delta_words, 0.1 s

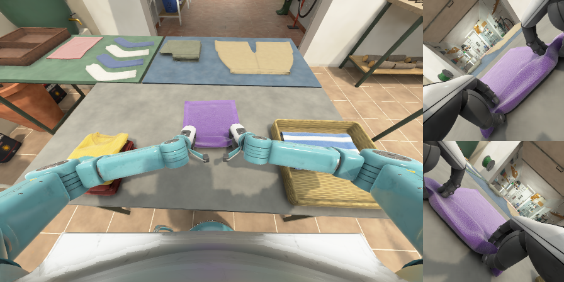R 94 508 343, -3 97 22, -13 -22 97, 22, tips 15 27 125, 21 65 126, 4 64 126. L -82 509 335, 0 98 22, -3 22 -98, 22, tips 15 -27 125, 21 -64 126, 5 -64 125. Base. Head 0 56. Camera 1330, 0 83 56, 100 0 0

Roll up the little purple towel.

R down 1 near 3 tipaway 1 close 22t503530489i499480493m501489496 L near 3 tipaway 1 close 22t503470489i499520493m500510496 B500500500 E500499
